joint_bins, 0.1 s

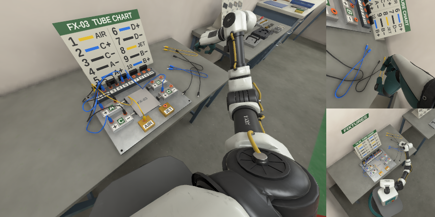R joints 55 53 82 62 -88 -56, 586 -547 151, 31 -32 -90, 72 69 0, 11, tips 17 29 106, 17 65 107, 6 43 74, -10 40 66, -21 39 60. Torso joints 208. Base. Head -27 48. Camera 142 -41 486, 46 -30 -84, -45 -89 7

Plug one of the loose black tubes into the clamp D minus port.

123 132 130 138 132 118 28 128 128 128 128 128 128 128 128 128 128 128 128 128 128 128 128 128 128 128 128 128
